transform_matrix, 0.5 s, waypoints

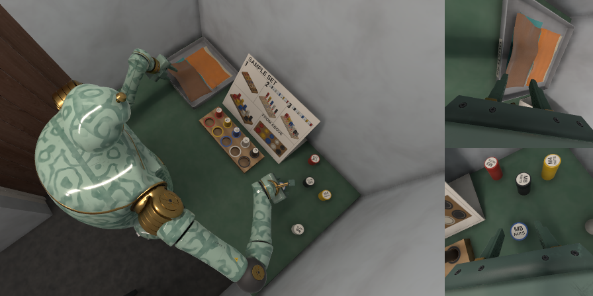R 476 -412 72, 55 -15 -82, -26 -97 1, 64. L 445 313 140, 52 -3 -85, 85 -8 52, 45. Base. Camera 149 -416 1164, 21 26 -94, 76 -66 -1
right matrix: 0.797 -0.256 0.547 0.476 -0.204 -0.967 -0.155 -0.412 0.568 0.012 -0.823 0.072; gripper: 0.064
left matrix: 0.081 0.851 0.518 0.445 0.997 -0.075 -0.032 0.313 0.012 0.519 -0.855 0.140; gripper: 0.045
base: 0.000 0.000 0.000

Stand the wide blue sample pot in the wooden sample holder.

right matrix: 0.798 -0.256 0.546 0.477 -0.205 -0.967 -0.154 -0.410 0.567 0.012 -0.823 0.039; gripper: 0.053
left matrix: 0.081 0.851 0.518 0.445 0.997 -0.076 -0.032 0.313 0.012 0.519 -0.855 0.140
